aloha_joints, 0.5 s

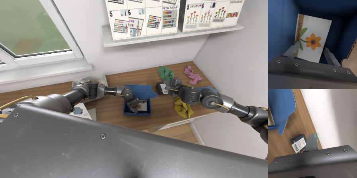R joints 51 46 -79 125 -14 -52 0, 534 -127 296, 72 44 -54, 55 10 83, 0. L joints 46 16 -91 90 -54 -50 63, 415 51 29, 24 -14 -96, -96 -17 -21, 84. Torso joints 926. Base. Head 12 58. Camera 118 14 807, 52 11 -85, 21 -98 0
[0.799, 0.284, -1.587, 1.576, -0.949, -0.879, 1.098, 0.76, 0.894, 0.811, -1.382, 2.187, -0.240, -0.909, 0.004, 0.00, 0.926, 0.000, 0.000, 0.000, 0.209, 1.012]

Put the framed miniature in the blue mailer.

[0.833, 0.310, -1.523, 1.714, -1.167, -0.877, 1.309, 0.76, 0.893, 0.811, -1.382, 2.188, -0.238, -0.910, 0.002, 0.00, 0.926, 0.000, 0.000, 0.000, 0.211, 1.009]
